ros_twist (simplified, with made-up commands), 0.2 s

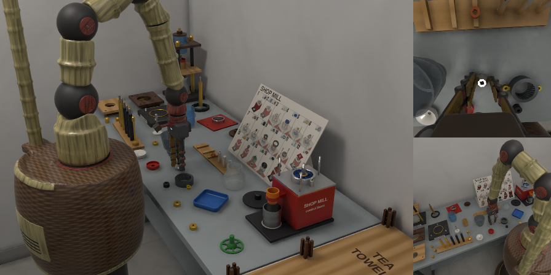R 420 -18 24, 0 0 -100, -35 -94 0, 36. Camera -686 -1222 907, 65 62 -43, 69 -73 -2

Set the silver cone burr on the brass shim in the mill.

twist: {linear: {x: 0.002, y: -0.015, z: 0.066}, angular: {x: 0.00, y: 0.00, z: 0.00}}
gripper: {position: 0.027}
